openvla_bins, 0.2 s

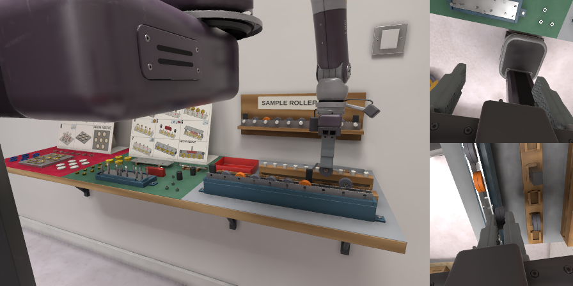R 286 49 618, 0 99 16, 41 -14 90, 12. L -304 -144 700, 4 97 24, 91 6 -40, 94. Base. Camera 326, -4 -97 -24

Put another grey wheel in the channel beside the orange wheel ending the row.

122 136 118 116 127 132 0 128 128 128 128 128 128 255 128 128 128
